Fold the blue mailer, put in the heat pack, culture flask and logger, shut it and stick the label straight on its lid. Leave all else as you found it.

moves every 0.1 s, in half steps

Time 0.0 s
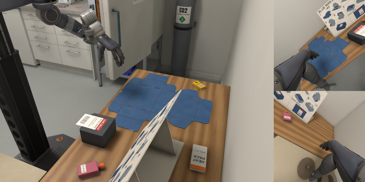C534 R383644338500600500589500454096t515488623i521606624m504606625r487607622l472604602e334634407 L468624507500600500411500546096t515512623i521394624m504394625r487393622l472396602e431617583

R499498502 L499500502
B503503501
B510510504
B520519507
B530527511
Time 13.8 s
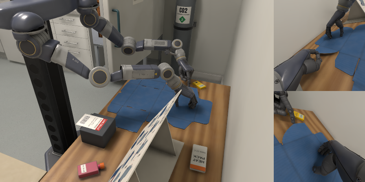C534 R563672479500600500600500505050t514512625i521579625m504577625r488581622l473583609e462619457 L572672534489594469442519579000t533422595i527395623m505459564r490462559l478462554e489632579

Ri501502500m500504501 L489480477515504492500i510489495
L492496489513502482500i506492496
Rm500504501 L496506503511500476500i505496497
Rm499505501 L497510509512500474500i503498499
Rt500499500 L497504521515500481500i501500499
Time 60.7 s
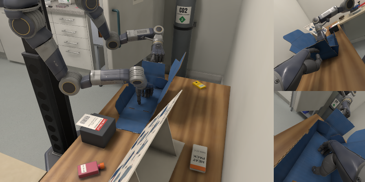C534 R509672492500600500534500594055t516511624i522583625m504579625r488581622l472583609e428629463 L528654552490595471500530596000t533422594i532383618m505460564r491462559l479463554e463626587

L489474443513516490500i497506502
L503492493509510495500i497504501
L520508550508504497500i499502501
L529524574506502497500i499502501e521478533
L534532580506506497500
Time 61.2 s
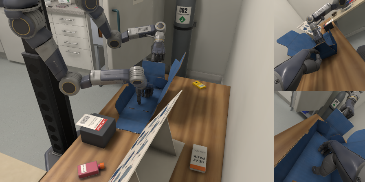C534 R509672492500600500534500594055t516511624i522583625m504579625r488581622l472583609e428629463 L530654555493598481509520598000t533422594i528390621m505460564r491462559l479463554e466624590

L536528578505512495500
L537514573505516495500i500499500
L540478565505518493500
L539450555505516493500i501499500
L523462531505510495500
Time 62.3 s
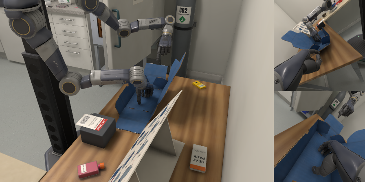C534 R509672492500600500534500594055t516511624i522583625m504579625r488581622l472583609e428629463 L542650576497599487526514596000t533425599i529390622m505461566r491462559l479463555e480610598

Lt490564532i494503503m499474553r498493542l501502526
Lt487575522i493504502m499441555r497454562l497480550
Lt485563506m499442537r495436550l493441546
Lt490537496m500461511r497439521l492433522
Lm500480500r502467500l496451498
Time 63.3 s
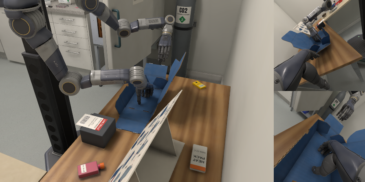C534 R509672492500600500534500594055t516511624i522583625m504579625r488581622l472583609e428629463 L542649576497599487526514596093t515508624i521402627m504398625r487398622l472398604e480610598

R492526503 L487470506t500486501m500512500r500511500
R490526516 L487466508t500487500i500505498m500512500r500511500l501508503e490496516
R486526526 L487466508t500488500i500507499m500512500r500511500l500512503e491490522
R485526533 L487466508t500494500i500511500m500512500r500511500l500509502e491488524
R483526535t502510500 L489474506t500494500i500505500m500505500r500504500l499503500e493490521
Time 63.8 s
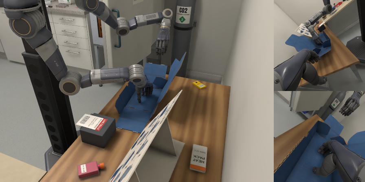C534 R508672497501600499534500594051t512511624i521575624m504578625r488581622l472583609e427630464 L538640578497599487526514596059t515491624i521416626m504417625r488416622l473418611e478608603

R481526535t503508500 L494488503t500495500i500505500m500504500r500505500l499498498
R482526529t503506500 Li500501500m500501500l499499498
Rt503505500i500505501m500502501 Lt500486499i500508500m500505499
Rt503504500 Lt500497500i500502500m500501500
Lt500502500
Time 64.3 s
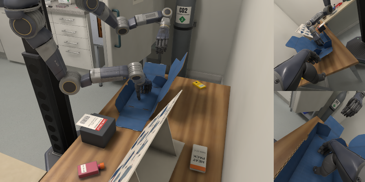C534 R507672502501600500534500594050t512513624i520576625m504578625r488581622l472583609e426630465 L538639579497599487526514596045t515481624i521421626m504421625r488419622l472417609e477608604

Rt503502501
hold
R490522500t503505500m500498500r500492500l500493500
R490488500t504516498i500497500m500495499
R488444500t505531493i500489498m500491498l500494500
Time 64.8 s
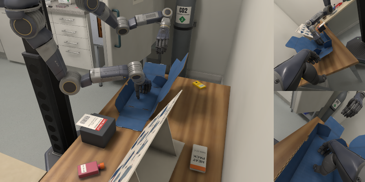C534 R506670502500600500533500594039t515522623i520576625m504576625r488575622l472577609e426630465 L538640579496599487526514596051t515487624i521420625m504420625r488419622l472417609e477608604

R490410500502512498500t505541486i500479495m500487497r500497500l500496500
R482414501503526495500t503533487i500480495m500487497r500496500l500495500
R476444502503532495500t498483506i501503502m500500502l500496500
R484476500502520498500m500504503
hold
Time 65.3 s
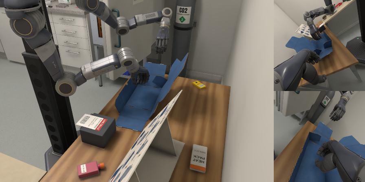C534 R503654502503600501550497586023t515530623i521568625m504569625r488570622l472572609e421632466 L538639579497599487526514596051t515487624i521420625m504420625r488419622l472417609e477608604

Ri500503501
R498498498500502500500
R488492500501516496500
R476490504503532493500
R468490505505546493500 L494496499
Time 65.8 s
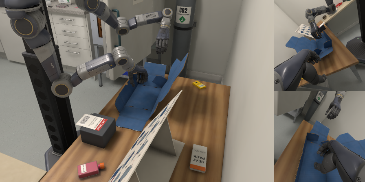C534 R500653503506600502564495576030t515524624i521569625m504569625r488570622l472572609e416634466 L538639579496599487526514596051t515487624i521420625m504420625r488419622l472417609e477608604

R464492503505554491500
R464496503505558491500
R464496505505558491500
R463496508505558491500
R462496506505558491500
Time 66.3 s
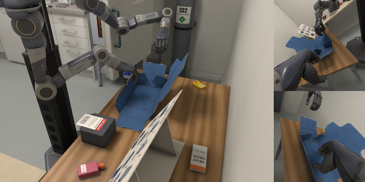C534 R491652505515599501594485531030t515524624i521569625m504569625r488570622l472572609e396636464 L538639579496599487526514596051t515487624i521420625m504420625r488419622l472417609e477608604

R464496505505558491500
R466496505505558491500
R472498504505552491500
R480506501505542493500
R497526496503524495500
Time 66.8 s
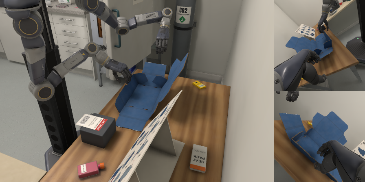C534 R484652506522597497596477485030t515524624i521569625m504569625r488570622l472572609e392636461 L538639579496599487526514596051t515487624i521420625m504420625r488419622l472417609e477608604

R511546494500510498500
R517554491500504500500
R517550491
R509530495
hold
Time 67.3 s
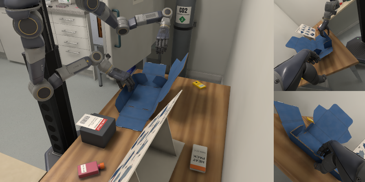C534 R488664504522597496596477482030t515524624i521569625m504569625r488570622l472572609e391636461 L538639579496599487526514596051t515487624i521420625m504420625r488419622l472417609e477608604

hold
R498498498
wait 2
R496498499
R494498499
R494498499
hold
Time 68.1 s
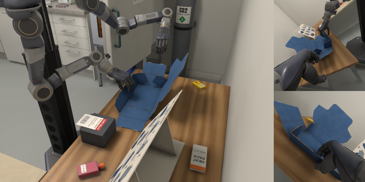C534 R488663504522597496596477482030t515524624i521569625m504569625r488570622l472572609e391636461 L538639579496599487526514596051t515487624i521420625m504420625r488419622l472417609e477608604

hold
R498500498t500502500m500499500r500498500l500499500
Rt500506500i500495500m500495500r500494500l500495500
hold
Rt500505500i500495500m500495500r500494500l500495500
Rt500504500i500495500m500495500r500494500l500495500
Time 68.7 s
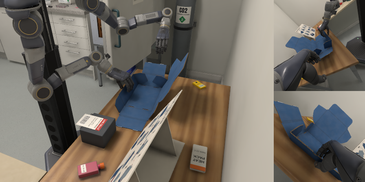C534 R488663504522597496596477482020t515530624i521565625m504564625r488564622l472567609e391636461 L538639579496599487526514596051t515487624i521420625m504420625r488419622l472417609e477608604

Rt500504500i500495500m500495500r500494500l500495500
Rt500504500i500495500m500495500r500494500l500494500
Rt500504500i500495500m500495500r500494500l501494500
Rt500504500i500495500m500495500r500494500l501494500
Rt500504500i500495500m500495500r500494499l500494500
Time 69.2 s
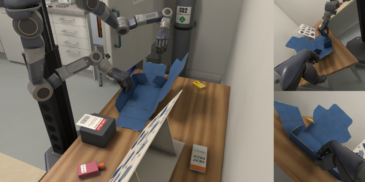C534 R488663504522597496596477482006t515536624i521557626m504557625r488555622l473558609e391636461 L538639579496599487526514596051t515487624i521420625m504420625r488419622l472417609e477608604

Rt500505500i500494500m500495500l500495500
Rt500505500i500494500m500495500
Rt500501499i500498499m500500499r500497500l500496500
Rt501509496i499495497m500499498
Rt502517493i499491496m500497498l500497500
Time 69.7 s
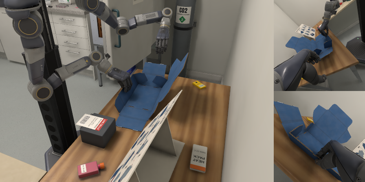C534 R488663504522597496596477482001t515537625i521553626m504553624r488549622l472552609e391636461 L538639579497599487526514596051t515487624i521420625m504420625r488419622l472417609e477608604

Rt502522491i499490494m500496498
Rt502520492i499490495r500498499
Ri499489495m501496498r500497499
hold
hold
Rt501518493r501497498
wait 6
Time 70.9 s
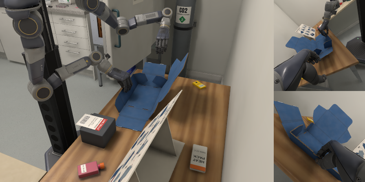C534 R488663504522597496596477483000t515540624i521554625m504552624r488549621l472550609e391636461 L538639579496599487526514596051t515487624i521420625m504420625r488419622l472417609e477608604

R498498502
R497498507
R498500512
R499500518
R497498523
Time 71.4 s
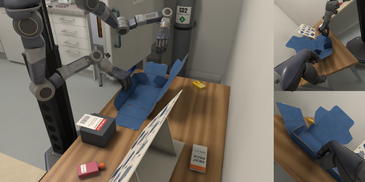C534 R488663507522597496596477482000t516540624i521554625m505552624r488548621l472550609e393636462 L538639579497599487526514596051t515487624i521420625m504420625r488419622l472417609e477608604

R495498523m500496498r500499500
R497498523
R497500523
R497500519
R496498513
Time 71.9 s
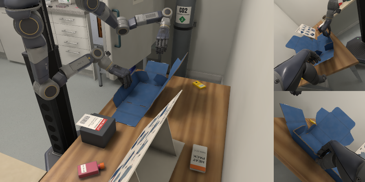C534 R488663513522597496596477482000t516540624i521555626m504551624r488548621l472550609e397636463 L538639579497599487526514596051t515487624i521420625m504420625r488419622l472417609e477608604

R497498507
R498500502
hold
hold
R498498498500494500500
R498498498500490500500
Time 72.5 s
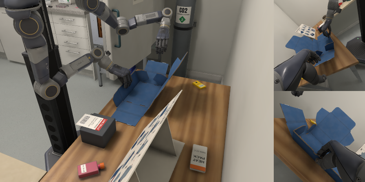C534 R488663514522597496596477484000t516540624i521555626m504551624r488548621l472550609e397636463 L538639579496599487526514596051t515487624i521420625m504420625r488419622l472417609e477608604

R498500498500490500500
R498500498500490500500
hold
hold
hold
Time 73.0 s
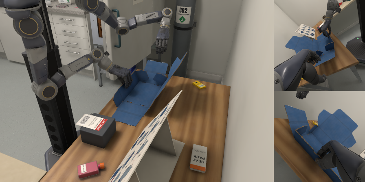C534 R488663514522597498597477490000t516540624i521555626m504551624r488548621l472550609e396636463 L538639579497599487526514596051t515487624i521420625m504420625r488419622l472417609e477608604

Rt500509497i500493497m500498499 L492496471504504499500e497500505
Rt501500500i500500501m500499500 L483494444506510497500e495498509
Rt500498500i500501500m500502500r500502500l500502500 L480494432508512497500e495494509
Rt500497500i500503500m500503500r500503500l500503500 L477496431508510497500e499492508
Rt499497500i500505500m500504500r500505500l500505500 L475500427506508499500e500502498
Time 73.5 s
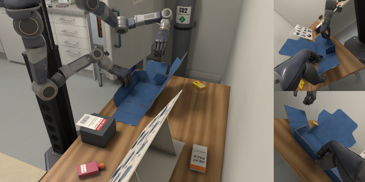C534 R488663514522597498597477490002t517538624i521557626m504553624r488549621l472552609e396636463 L534639565498600493534508594052t515487624i521420625m504420625r488419622l472417609e476607606

R496494501t499492500i500509500m500509501r500508500l499511500 L472502423504506499500e500514486
R488474502500506500500t499484500i500515499m500514501r500519501l500518500 L472506419e499520478
R478452503500512500500t499478500i500519499m500518501r500528501l500524500 L469510418502502498500
R471444496500510500500i500515499m500516500 L469510418502502498500
R465448483498502502500i500509500m500514500l501513499 L469510418502502498500
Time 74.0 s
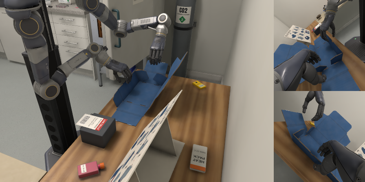C534 R484655514522597496596477484043t515517624i521578625m504572625r488577622l472577610e397636463 L527641543498600496537504593052t515487624i521420625m504420625r488419622l472417609e476612600

R457466454493482507500 L469510418502502500500
R451484427492462511500 L469510418502502500500e510510472
R448490413492454511500r500501500 L469510416504500497500e512506474
R448490411491452509500 L467512416504500497500
R450492412491452509500 L470512420502502498500
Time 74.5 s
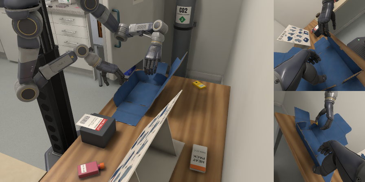C534 R471649495515599495598486518053t515513624i521581626m504580625r488581622l473583609e375633457 L519644520499600500538501592052t515487624i521420625m504420625r488419622l472417609e479615592

R453496414491452509500e434474494 L473510425
R457504413491452505500e447476498 L483506454
R462514411494454501500 L494502485500500500500
R468520408495458497500 L498498500
R475520415495462495500
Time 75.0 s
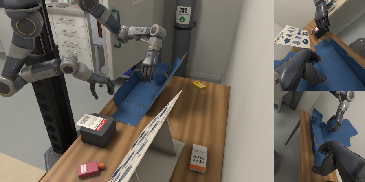C534 R460651469514599495581492558053t515513624i521581626m504581625r488581622l473583609e360626457 L515646509500600500539500592052t515487624i521420625m504420625r488419622l472417609e481616587

R486512447497476496500
R495504482
R498500500500498500500 L498500502
hold
hold
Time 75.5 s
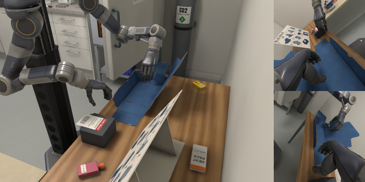C534 R458653463516599496574491566053t515513624i521581626m504581625r488581622l473583609e361627458 L516646509500600500539500592052t515487624i521420625m504420625r488419622l472417609e481616587

hold
hold
L498498500
R498500502 L496498503
hold
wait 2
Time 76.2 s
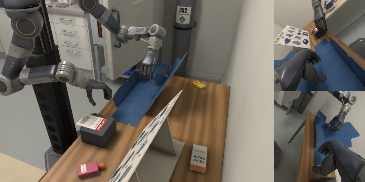C534 R458653463516599495574491566053t515513624i521581626m504581625r488581622l473583609e361627458 L515646510500600500539500592052t515487624i521420625m504420625r488419622l472417609e480616587

B497503499
B490511495
B483519491
B482520491
B488513494
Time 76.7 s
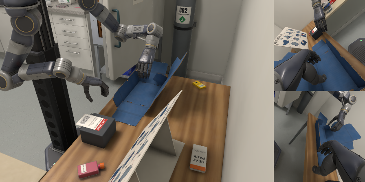C534 R453653472516599495576491565053t515513624i521581626m504581625r488581622l473583609e356626467 L511646517500600500541500591052t515487624i521420625m504420625r488419622l472417609e478616594

hold
hold
L503502485
hold
hold
